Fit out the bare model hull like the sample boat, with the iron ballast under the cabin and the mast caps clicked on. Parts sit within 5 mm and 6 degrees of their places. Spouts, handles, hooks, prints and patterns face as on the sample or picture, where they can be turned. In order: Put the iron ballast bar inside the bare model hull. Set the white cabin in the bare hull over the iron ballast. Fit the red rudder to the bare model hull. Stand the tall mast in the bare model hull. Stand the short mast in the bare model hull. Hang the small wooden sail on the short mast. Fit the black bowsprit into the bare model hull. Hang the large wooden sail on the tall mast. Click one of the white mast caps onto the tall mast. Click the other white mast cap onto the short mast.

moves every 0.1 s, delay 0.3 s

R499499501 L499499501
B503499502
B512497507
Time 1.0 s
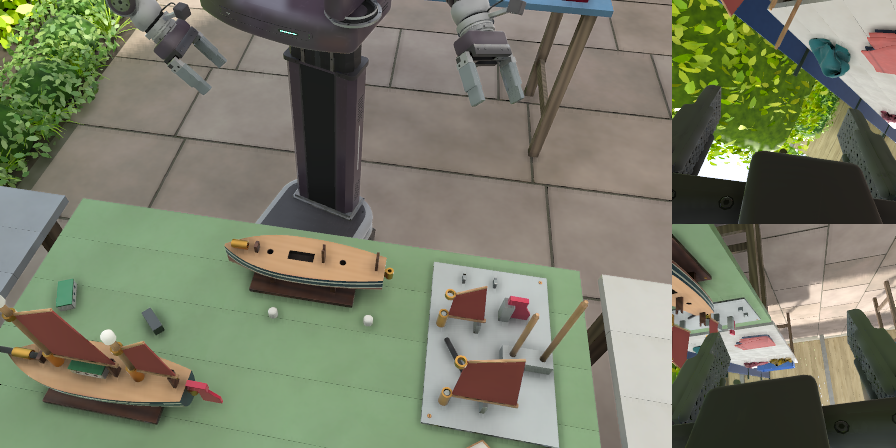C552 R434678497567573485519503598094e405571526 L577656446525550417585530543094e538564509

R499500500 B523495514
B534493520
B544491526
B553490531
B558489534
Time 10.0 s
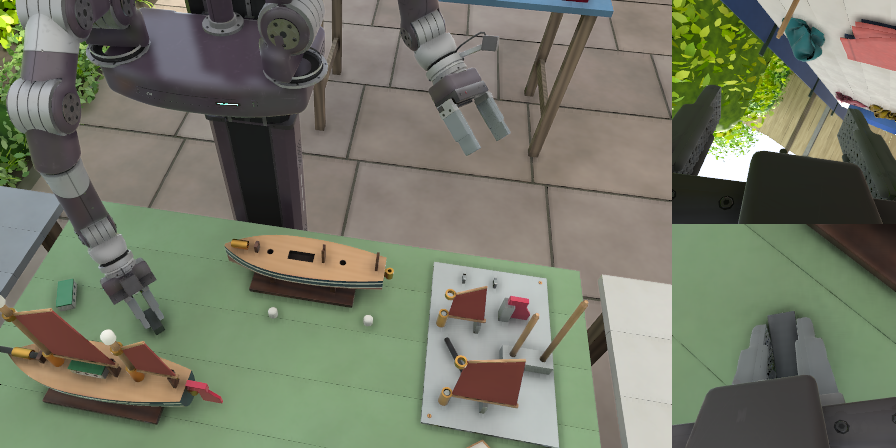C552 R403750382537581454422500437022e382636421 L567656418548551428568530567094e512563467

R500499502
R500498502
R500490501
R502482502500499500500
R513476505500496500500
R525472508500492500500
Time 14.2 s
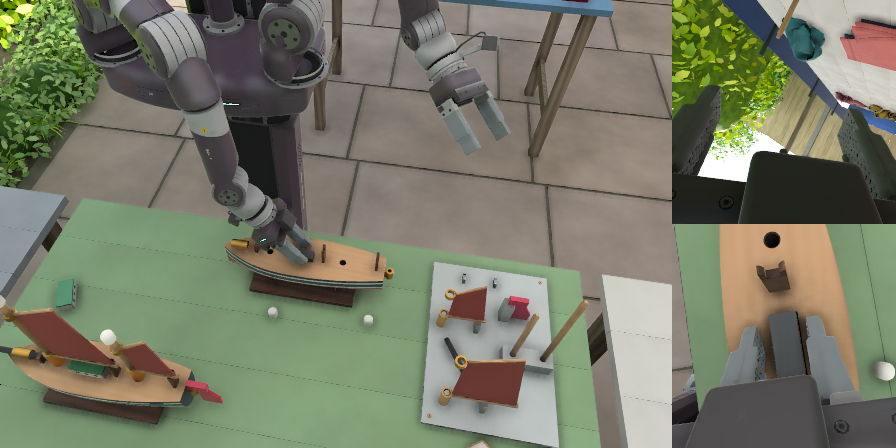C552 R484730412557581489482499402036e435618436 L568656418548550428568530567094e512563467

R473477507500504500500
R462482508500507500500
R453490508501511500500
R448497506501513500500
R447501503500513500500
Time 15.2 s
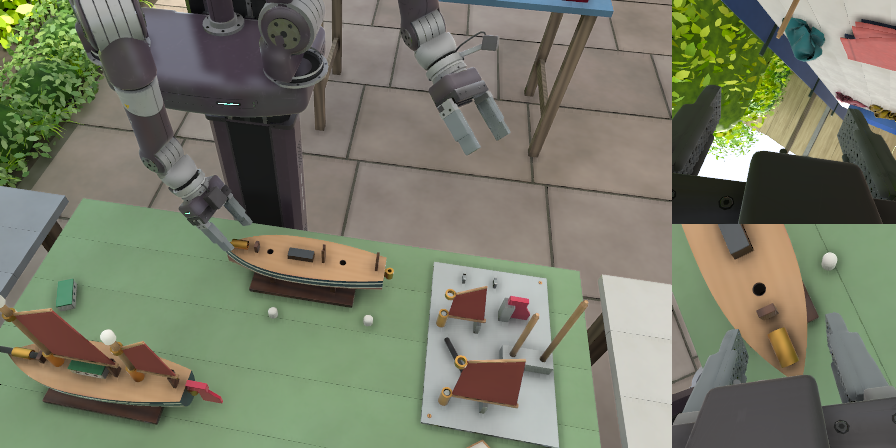C552 R447720416553581474456500410064e415605435 L567656418548550428568530567094e512563467

R446510497500513501500
R446510497500513501500
R447510496500513500500
R447511495500514500500
R446512496500514501500
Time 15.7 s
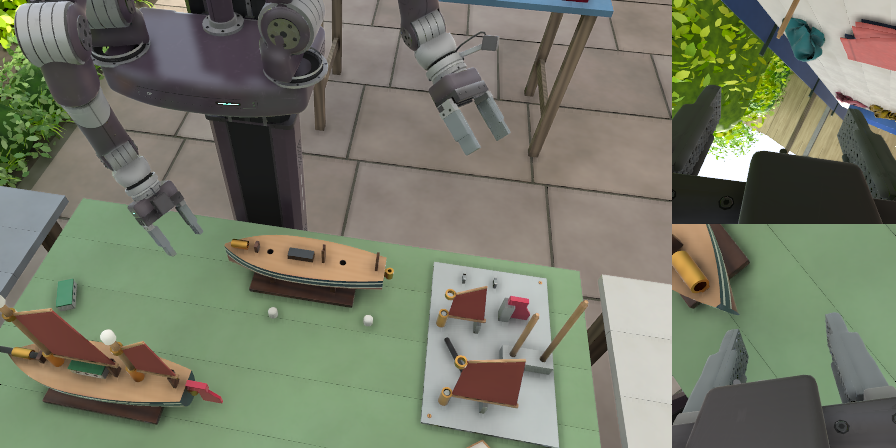C552 R418725415545581462435500424064e394609430 L567656418548550428568530567094e512563467

R446512496500513501500
R446512495500513501500
R446512494500514501500
R447512494500514501500
R447513494500514501500
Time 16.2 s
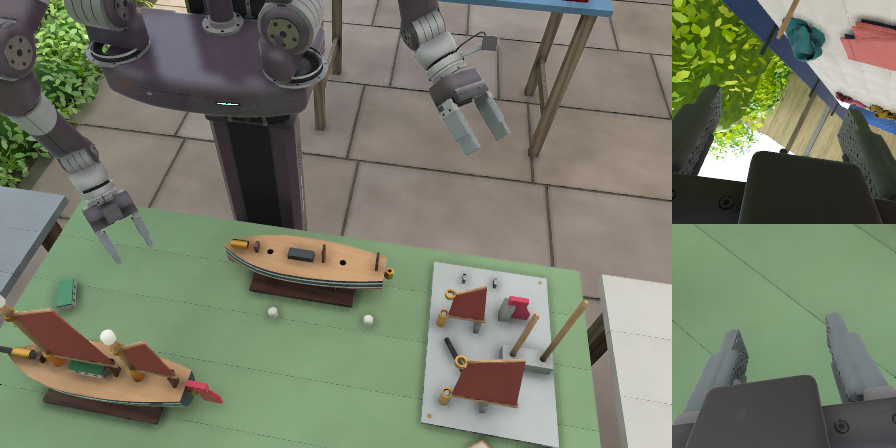C552 R389731412535581452419500442064e368616432 L567656418548550428568530567094e512563467

R447513494500513501500
R449514494500513500500
R454513493500512500500
R465511495500510501500
R478509496500507501500
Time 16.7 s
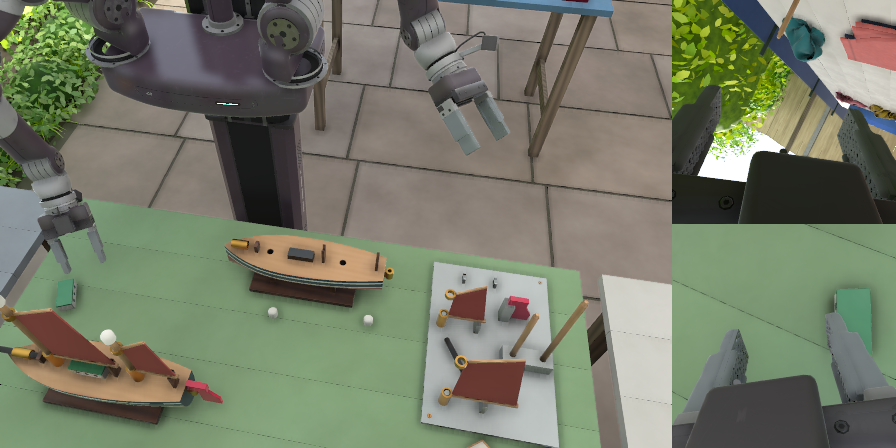C552 R361738408522580445407500463064e348622439 L567656418548550428568530567094e512563467

R489505498
hold
hold
hold
hold
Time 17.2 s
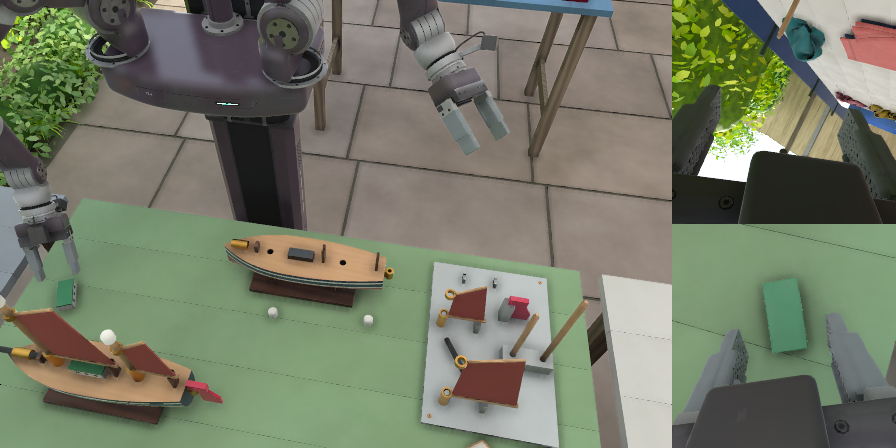C552 R347742406515580442403500475064e340628442 L567656418548550428568530567094e512563467

hold
R501500500
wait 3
R501503498
R501508495
R502510492
R502511492
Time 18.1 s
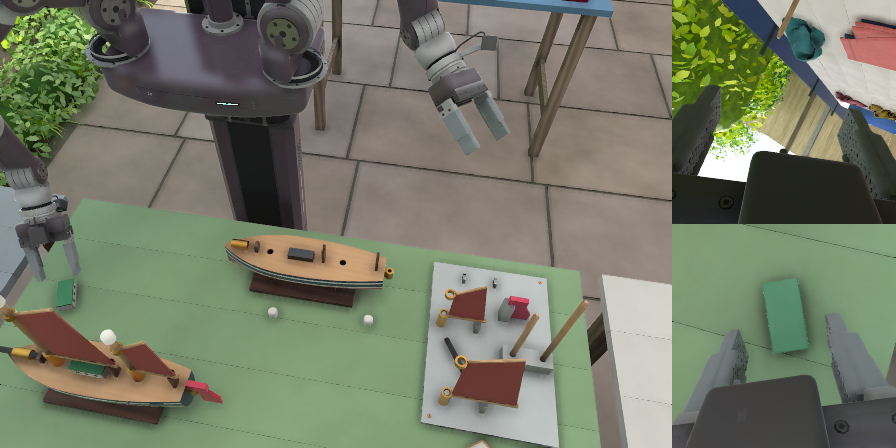C552 R347743406514581442403499475064e341628442 L567656418548550428568530567094e512563467

R502512491
R502512492
R502510493
R501508494
R501505497
